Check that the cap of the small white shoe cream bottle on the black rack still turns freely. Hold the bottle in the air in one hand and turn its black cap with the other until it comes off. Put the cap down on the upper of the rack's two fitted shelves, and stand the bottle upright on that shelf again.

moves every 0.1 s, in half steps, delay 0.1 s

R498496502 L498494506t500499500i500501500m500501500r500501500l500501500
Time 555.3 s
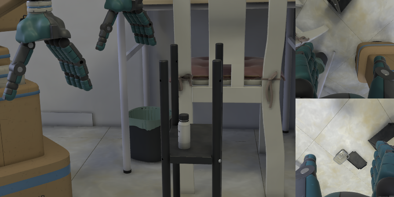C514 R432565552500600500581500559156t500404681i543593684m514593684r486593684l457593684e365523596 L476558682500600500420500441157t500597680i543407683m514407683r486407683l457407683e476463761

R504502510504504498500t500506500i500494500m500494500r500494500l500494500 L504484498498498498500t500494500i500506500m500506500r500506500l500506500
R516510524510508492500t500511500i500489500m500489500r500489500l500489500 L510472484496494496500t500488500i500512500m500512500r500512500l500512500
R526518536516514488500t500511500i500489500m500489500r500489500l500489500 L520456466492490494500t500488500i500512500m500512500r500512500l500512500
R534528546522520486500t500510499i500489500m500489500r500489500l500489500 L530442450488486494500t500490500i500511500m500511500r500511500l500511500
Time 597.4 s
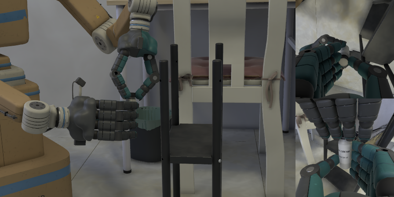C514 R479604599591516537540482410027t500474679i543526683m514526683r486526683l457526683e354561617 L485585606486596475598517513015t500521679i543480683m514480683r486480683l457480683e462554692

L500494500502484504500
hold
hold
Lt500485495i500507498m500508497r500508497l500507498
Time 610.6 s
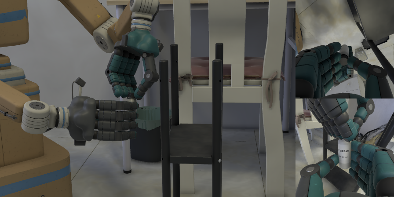C514 R479604599592516537539482410027t500473680i543525683m514526683r486526683l457525683e354561617 L485585606485596475584499446015t500521679i543480683m514480683r486480683l457480683e463553692

L498492496500486504500
L498494498500488502500
L498494498500488502500
L498494498500488502500
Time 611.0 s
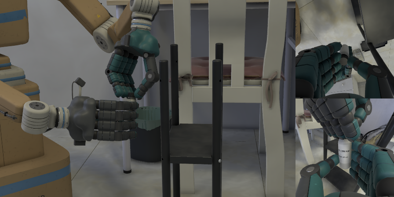C514 R479604599592516537539482410027t500473679i543526684m514526684r486526684l457526683e354561617 L485585606485596474588501452015t500521679i543480683m514480683r486480683l457480683e463553692

L498492496500488504500
L498492496500488504500
L498492498500488502500
L498494498500488502500
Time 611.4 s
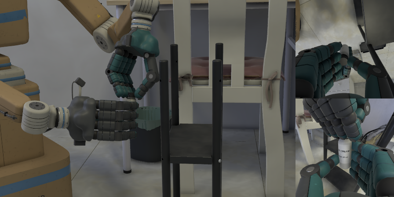C514 R479604599592516537539482410027t500473679i543526684m514526684r486526684l457526683e354561617 L485584606485596474591503458015t500520679i543480683m514480683r486480683l457480683e463553692

L498494498500488502500
L498494498500488504500
L498492496500488504500
Rt500520493i500483492 L498492496502488502500
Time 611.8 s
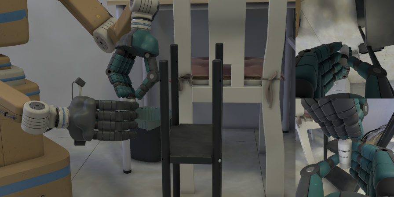C514 R479604599591516537540482410027t500474679i543526684m514526684r486526684l457526684e354561617 L485585606485595474593505465015t500520679i543480683m514480683r486480683l457480683e463553692

L496494498502488502500
L496494498500488504500
L498494498500488504500
L498494498500488504500
